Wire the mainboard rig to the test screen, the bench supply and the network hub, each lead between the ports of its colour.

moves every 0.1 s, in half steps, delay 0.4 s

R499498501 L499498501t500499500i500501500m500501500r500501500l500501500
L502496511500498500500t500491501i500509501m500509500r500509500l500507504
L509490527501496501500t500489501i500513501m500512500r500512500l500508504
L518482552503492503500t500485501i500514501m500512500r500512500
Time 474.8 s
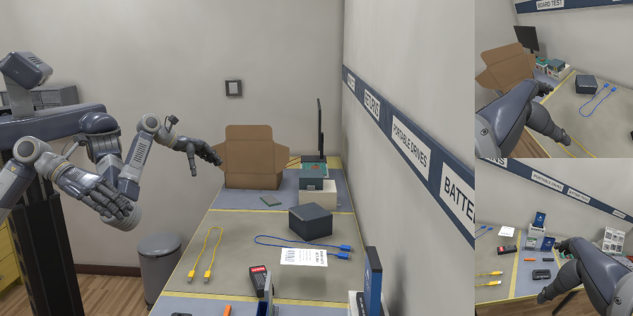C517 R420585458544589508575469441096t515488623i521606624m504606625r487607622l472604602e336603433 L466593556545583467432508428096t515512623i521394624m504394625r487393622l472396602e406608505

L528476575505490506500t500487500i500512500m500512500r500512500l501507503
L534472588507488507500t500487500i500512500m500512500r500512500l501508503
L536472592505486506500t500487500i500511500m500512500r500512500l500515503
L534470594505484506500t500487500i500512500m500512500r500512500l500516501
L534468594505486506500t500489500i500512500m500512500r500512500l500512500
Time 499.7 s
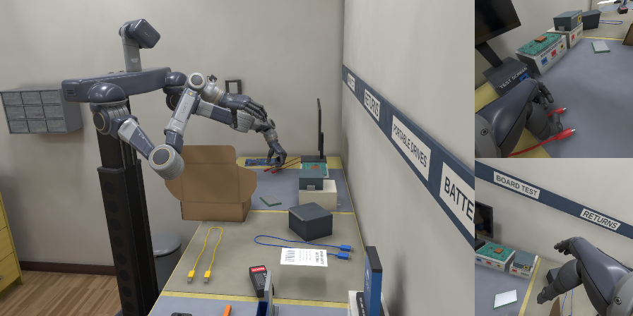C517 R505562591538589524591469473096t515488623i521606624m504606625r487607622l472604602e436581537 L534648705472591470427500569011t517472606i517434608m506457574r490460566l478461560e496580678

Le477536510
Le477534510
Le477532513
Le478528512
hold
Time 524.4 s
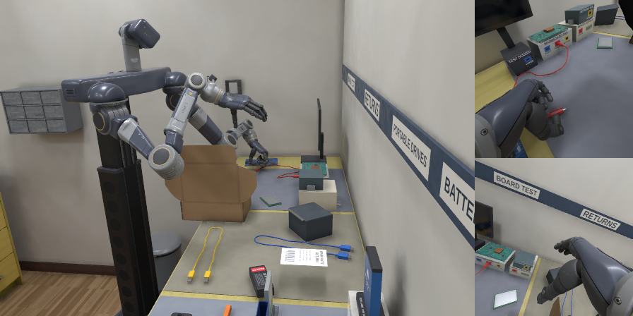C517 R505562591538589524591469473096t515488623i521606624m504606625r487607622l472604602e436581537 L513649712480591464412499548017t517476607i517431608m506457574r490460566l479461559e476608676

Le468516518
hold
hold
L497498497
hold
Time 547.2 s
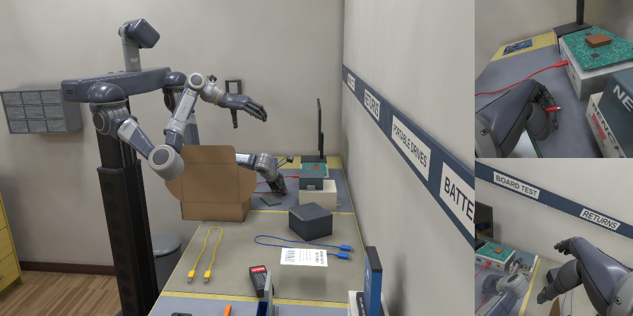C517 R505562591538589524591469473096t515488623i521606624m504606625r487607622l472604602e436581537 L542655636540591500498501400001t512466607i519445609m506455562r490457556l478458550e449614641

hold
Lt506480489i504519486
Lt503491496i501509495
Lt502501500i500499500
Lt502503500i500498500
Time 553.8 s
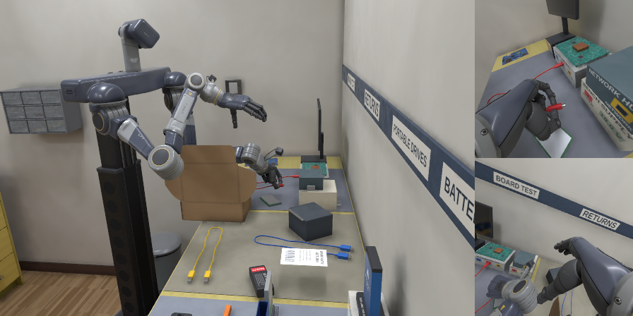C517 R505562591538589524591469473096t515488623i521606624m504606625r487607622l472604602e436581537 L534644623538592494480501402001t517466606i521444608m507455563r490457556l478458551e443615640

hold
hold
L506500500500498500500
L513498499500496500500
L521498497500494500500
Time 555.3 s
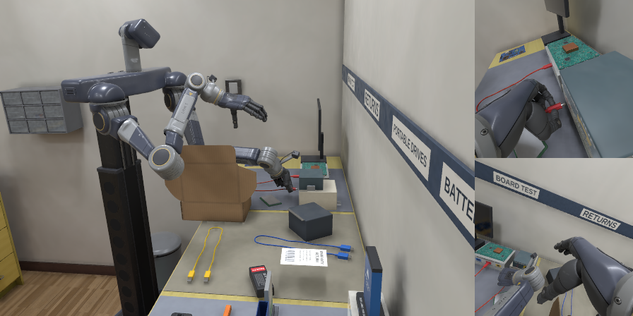C517 R505562591538589524591469473096t515488623i521606624m504606625r487607622l472604602e436581537 L546646621537593497489501401002t518466606i519444608m507454562r489456556l478458550e455607634

Lt502489494i502511493
Lt503486493i503513492
Lt503484491i503515490
Lt503483490i503517488
Lt503481489i504518487
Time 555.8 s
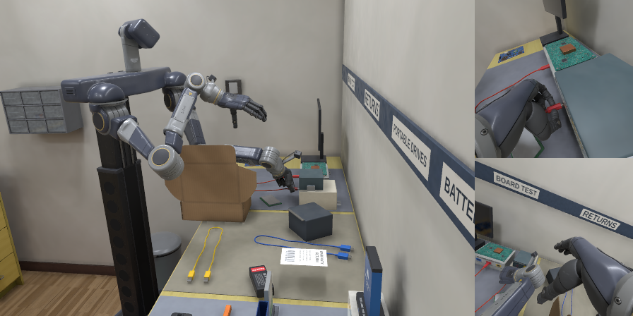C517 R505562591538589524591469473096t515488623i521606624m504606625r487607622l472604602e436581537 L548646621538593497488501401002t517466606i519444608m507454562r489456556l478458550e457605633

Lt503480488
L504500502500496500500
L510498502500492500500i504519486
L510496502
hold
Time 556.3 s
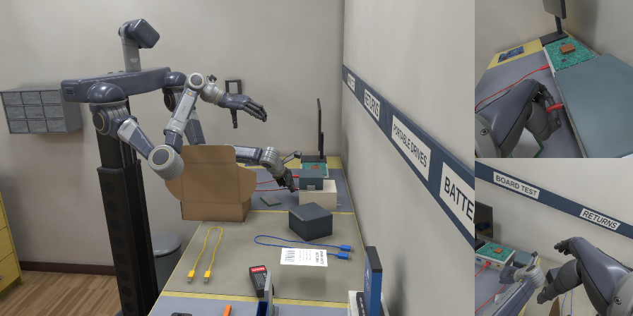C517 R505562591538589524591469473096t515488623i521606624m504606625r487607622l472604602e436581537 L548646621538593497488501401001t518465606i519444608m507454562r489456556l478458550e457605633

hold
hold
L511498500499496499500
L516498499499492499500t505480488
L514496501
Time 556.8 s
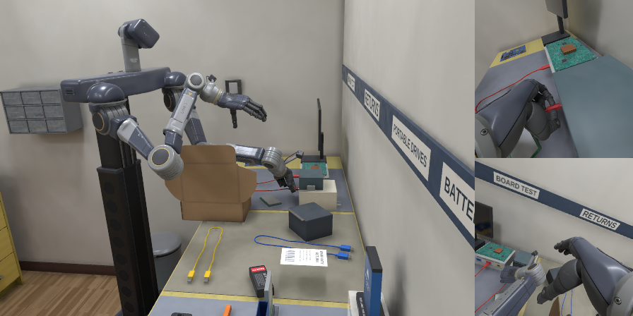C517 R505562591538589524591469473096t515488623i521606624m504606625r487607622l472604602e436581537 L549646621537593498492501400001t516465606i519444608m507454562r489456556l478458550e459603632

hold
hold
L510496502
hold
L504496502
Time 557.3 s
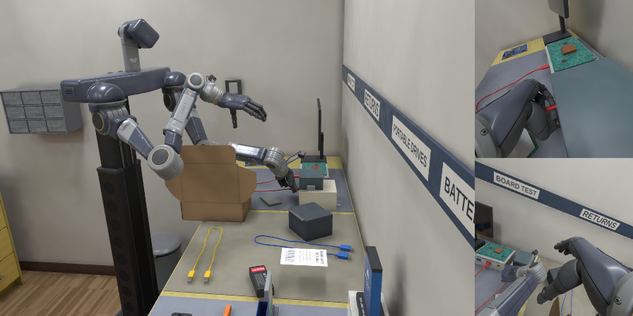C517 R505562591538589524591469473096t515488623i521606624m504606625r487607622l472604602e436581537 L550646621537593499495501400001t516465606i519444608m507454562r489456556l478458550e461601632

L500498503500504500500
L494498503500506500500t507480488
L491500502
L491500502500502500500t506481489i504518487
hold
Lt504479487i504519486
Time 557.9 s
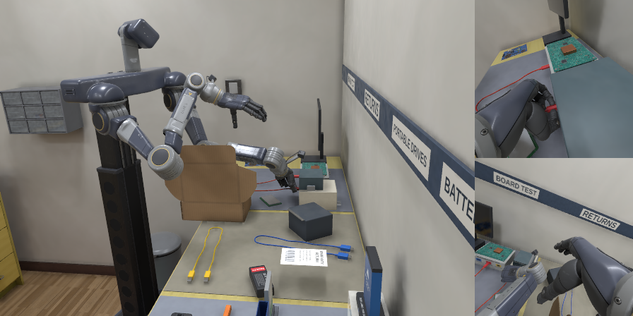C517 R505562591538589524591469473096t515488623i521606624m504606625r487607622l472604602e436581537 L550646621538593499494501400001t516465606i519444607m507454562r489456556l478458550e460602632

hold
R496498501 Lt503484491i503515490
R493498493 Lt501494497i501506497
R487498480 Lt500501500i500499500
R480500464 L494494503t500502500i499498500
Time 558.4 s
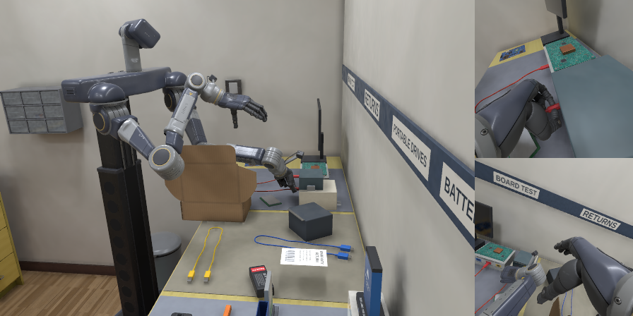C517 R505562591538589524591469473096t515488623i521606624m504606625r487607622l472604602e436581537 L549646621538593498492501400001t518465606i519444607m507454562r489456556l478458550e459604632

R477500454 L494488503t500504501i499497500
R479498459 L491476502t500505500i499497499
R484498474 L487462504t499511500i499488500m500501505r500502504l501502504
R491500490 L476448509t499507499m500501506r501503506l500501503e482502492
L461434517500500503500m500502508r500501504l501502506e476506492
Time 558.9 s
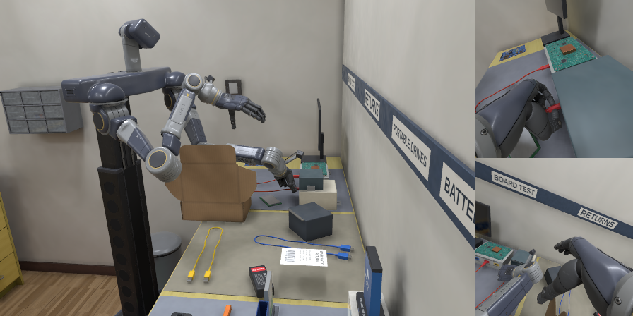C517 R503562586538589524591469473096t515488623i521606624m504606625r487607622l472604602e433582534 L549646621538593498492501400004t518467607i519442608m507454562r489456556l478458550e459604632

L460420531501498507500t499500500m500501507r500501506l500501503e486504494
L464412544502498511500r500501505l500500502
L468408551502498514500m500500503l500500502
L469408552502498514500r500500502e508474476
L471408554502496514500m500500501r500500501e502458458
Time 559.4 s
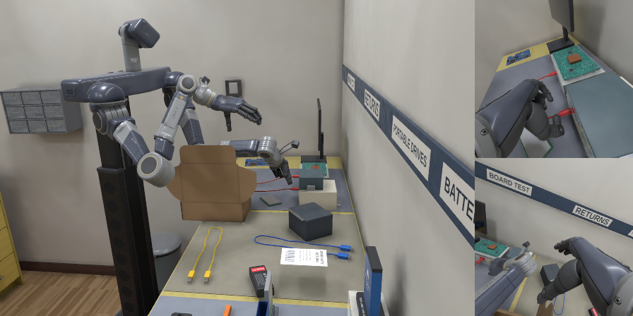C517 R500562580538589524591469473096t515488623i521606624m504606625r487607622l472604602e429585531 L543632623536593498492501400019t517477606i517430608m507456569r490459561l478460555e454605631

L469408552502496514500l501500502e502448449
R497498500 L468410551502498514500e504438448
L471416548504498513500e504434451
L478436539504498510500e504442463
L486456526501498507500e504456475
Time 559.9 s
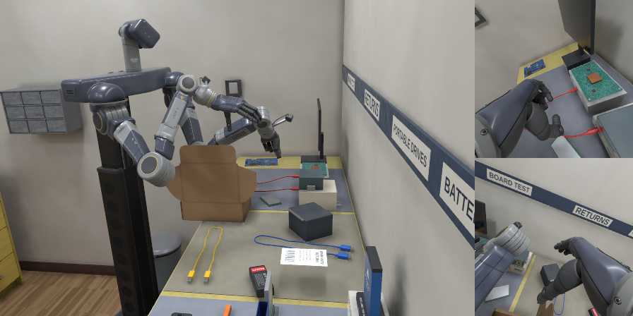C517 R500562580538589524591469473096t515488623i521606624m504606625r487607622l472604602e429585531 L535609636525597500494501400018t517476607i517430608m507457574r490460566l478460558e454600626

L492478515l500501500e502476487
L497494506501500501500e502492496
hold
hold
hold
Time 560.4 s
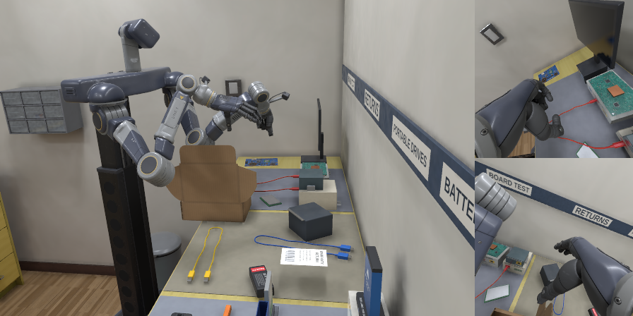C517 R500562580538589524591469473096t515488623i521606624m504606625r487607622l472604602e429585531 L527589647514599501496501400018t517476607i517430608m507457574r490460566l479460559e455584614

hold
R497498503
R496498504
hold
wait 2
R499496501 L499496501
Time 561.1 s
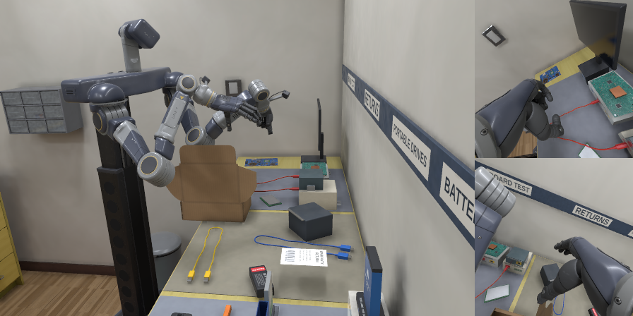C517 R500562580538589524591469473096t515488623i521606624m504606625r487607622l472604602e429585531 L527589647514599502495502400018t517476607i517430608m507457574r490460566l478461559e455584614

R499486501e497484497 L499486501e501486501
R497472503e497470497 L497472503e501472501
R497460503e499460499 L497460503e501462501
R497450503e503454500 L497450503e504454499
R499448501e506452500 L499446501e504450499
R499454501e503456500 L499454501e503456500
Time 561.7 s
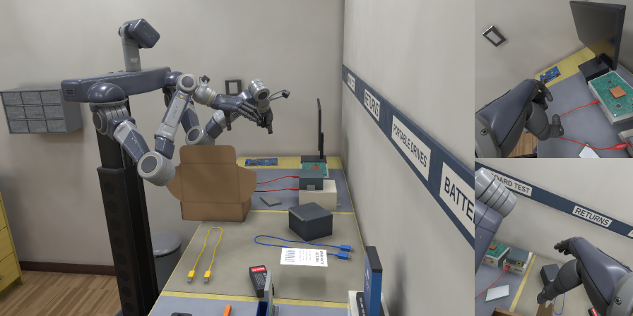C517 R499561580538589524591469473096t515488623i521606624m504606625r487607622l472604602e429583531 L528588647514599502495502400018t517476607i517430608m507457574r490460566l478461559e455583614

R499460501e500460500 L499460501e501460501
R499460501e499462501 L499462501e501460501
R497458503e500460500 L497458503e500458500
R497458503e500460500 L497460503e500460500
R497460503e500462500 L497460503e501460501
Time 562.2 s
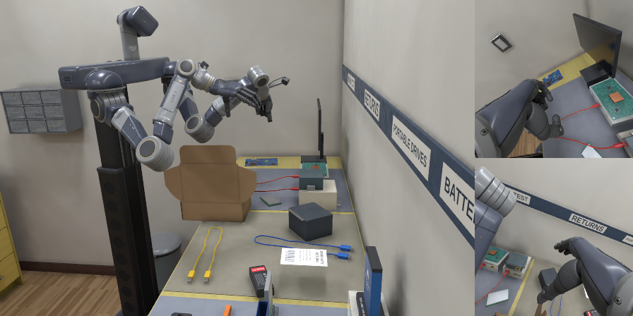C517 R499548580538589524591469473096t515488623i521606624m504606625r487607622l472604602e430570531 L527575647514599502495502400018t517476607i517430608m507457574r490460566l478461559e455571614

R499460501e499462501 L499460501e501460501
R499460501e499460501 L499458501e501458501
R497464503e496464501 L499464501e499462501
R497476503e493474501 L497476503e497470503
R497488503 L497490503
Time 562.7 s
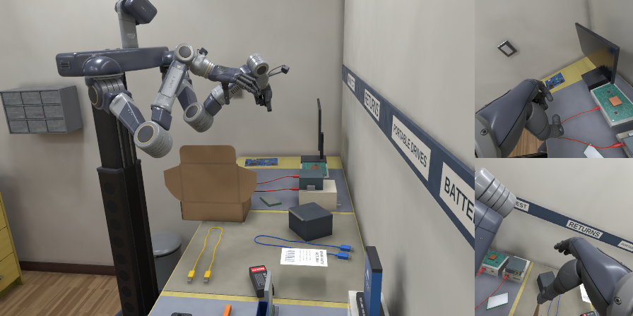C517 R499537580538589524591469473096t515488623i521606624m504606625r487607622l472604602e430559531 L527564647514599502495502400018t517476607i517430608m507457574r490460566l478461559e455560614

hold
hold
hold
hold
hold
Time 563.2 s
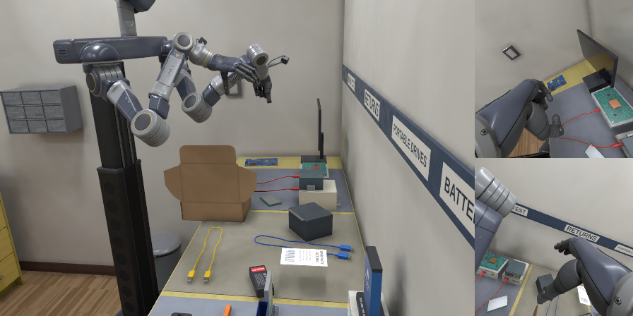C517 R499529580538589524591469473096t515488623i521606624m504606625r487607622l472604602e429551531 L527557647514599502496502400018t517476607i517430608m507457574r490460566l478461559e455552614

R497498503 B499494497
B497484491
B494473484
B492464478
B490456473
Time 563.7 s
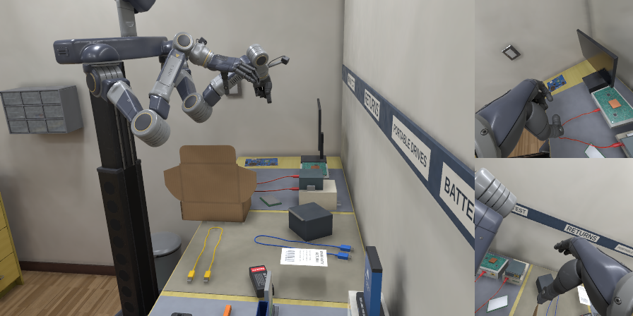C517 R499529580538589524591469473096t515488623i521606624m504606625r487607622l472604602e429551531 L527557647514599502495502400018t517476607i517430608m507457574r490460566l478461559e455552614

B488449470
B487445468
B486443466
B486443466
B487445467
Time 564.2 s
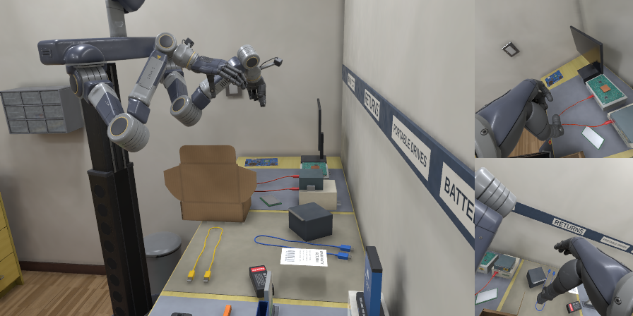C517 R486529560539589521589469467096t515488623i521606624m504606625r487607622l472604602e411551515 L518557625514599500489502401018t517476607i517430608m507457574r490460566l478461559e443552597

B489450470
B490456474
B492464479
B494474484
B497484490
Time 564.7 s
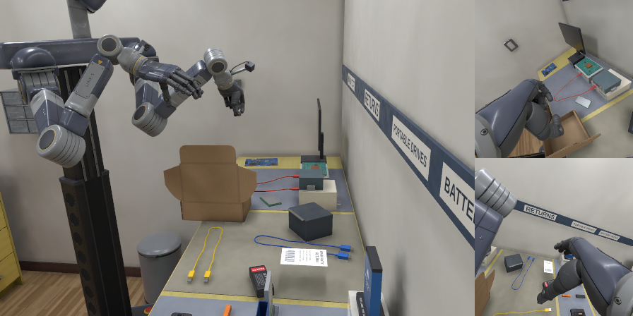C517 R454529523542589516584469456096t515488623i521606624m504606625r487607622l472604602e375551489 L494557583514599499476502403018t517476607i517430608m507457574r490460566l478461559e417552565

hold
hold
hold
hold
hold
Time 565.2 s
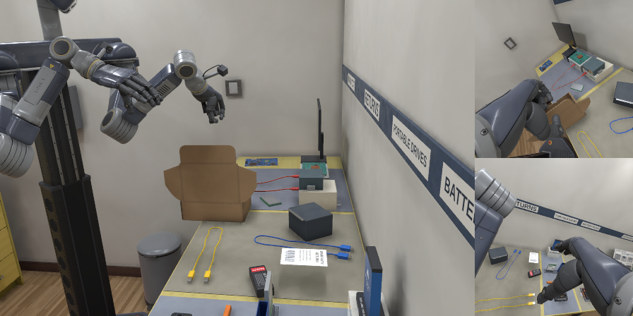C517 R433529503543589513580469449096t515488623i521606624m504606625r487607622l472604602e354551475 L478556561514599498469503405018t517476607i517430608m507457574r490460566l478461559e401552549

R490498498
L494498500t500501501i499498502m500500501
Lt501507509i499491511m499499514r500500504l501500502
Lt502519517i501477517m498485536r499497529l502504514
Lt500529516i503471514m497453548r496469552l499488540
